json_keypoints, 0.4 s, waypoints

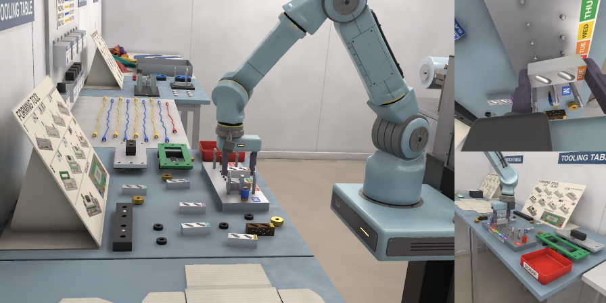R 507 1 68, 0 0 -100, -100 -3 0, 57. Base. Camera 748 1255 480, -18 -94 -27, -98 17 7
{"arm": {"points": [507.1, 1.0, 187.6, 545.6, 2.2, 67.6, 468.4, 0.0, 67.7]}, "base": [0.0, 0.0, 0.000]}

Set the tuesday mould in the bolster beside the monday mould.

{"arm": {"points": [508.1, -1.2, 181.6, 541.9, -0.1, 61.6, 474.2, -2.0, 61.6]}, "base": [0.0, -0.5, 0.000]}
